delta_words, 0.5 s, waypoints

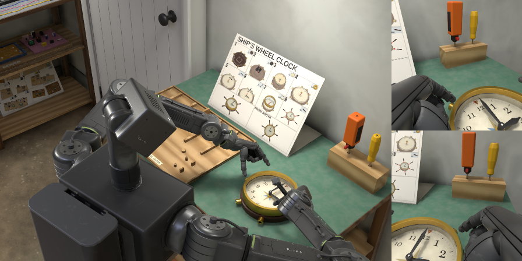R 270 1168 1131, -34 77 54, 85 0 53, 56, tips 11 -7 104, 12 86 105, 5 37 62, -8 34 55, -18 33 50. L 187 1169 1260, 35 77 -54, -84 0 -54, 55, tips 10 7 104, 13 -85 105, 5 -37 63, -8 -33 56, -18 -33 50. Base. Camera 2054, 0 63 78, 100 1 0

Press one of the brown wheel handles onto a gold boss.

R up 2 away 2 close 1t500500500i500500500m500500499r500500500l501500500 L left 1 up 2 away 1 open 1t502500500i500499500m500500500r500500500l501500500
